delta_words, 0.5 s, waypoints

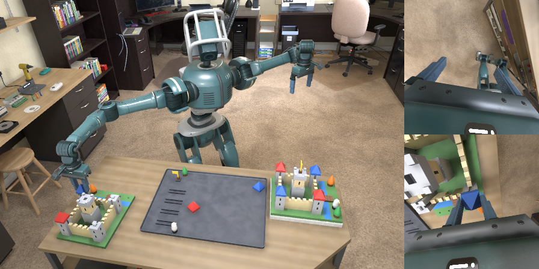R -561 882 917, -1 100 0, -97 -1 25, 39. L 460 691 1377, 1 100 0, -84 0 -55, 110. Base. Camera 1006, -3 57 82, 100 5 0

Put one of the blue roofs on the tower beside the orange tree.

R left 1 down 8 away 1 tipright 1 close 12 L right 0 tipaway 0 B500500500
